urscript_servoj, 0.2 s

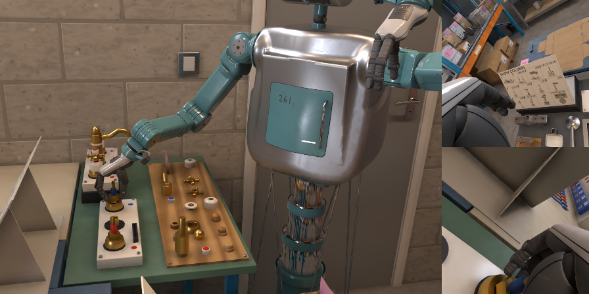R joints 10 34 -10 98 3 -78 60, 456 -429 67, 0 0 -100, 69 -73 0, 28, tips 13 24 124, 23 66 125, 3 67 125. L joints 101 65 -49 116 86 -108 46, 401 318 531, 0 0 -100, -100 0 0, 96, tips 15 12 123, 21 -106 124, 4 -106 125. Torso joints 405. Base. Camera 1289 599 696, -75 -56 -34, -61 79 3
servoj([0.1738, 0.6021, -0.1720, 1.7057, 0.0600, -1.3650, 1.0559]) # right
rq_move(181) # right
set_thumb([0.013, 0.024, 0.124]) # right
set_index([0.023, 0.066, 0.125]) # right
set_middle([0.003, 0.067, 0.125]) # right
servoj([1.7704, 1.1390, -0.8528, 2.0317, 1.4954, -1.8856, 0.8070]) # left
rq_move(0) # left
set_thumb([0.015, 0.012, 0.123]) # left
set_index([0.021, -0.106, 0.124]) # left
set_middle([0.004, -0.106, 0.125]) # left
set_torso([0.405])
set_base([0.000, 0.000, 0.0000])

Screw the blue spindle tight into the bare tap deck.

servoj([0.1985, 0.5881, -0.1998, 1.6986, 0.0589, -1.3566, 1.0322]) # right
rq_move(164) # right
set_thumb([0.014, 0.021, 0.124]) # right
set_index([0.022, 0.070, 0.126]) # right
set_middle([0.004, 0.072, 0.125]) # right
servoj([1.7710, 1.1393, -0.8523, 2.0329, 1.4962, -1.8862, 0.8080]) # left
set_base([0.000, 0.000, 0.0002])
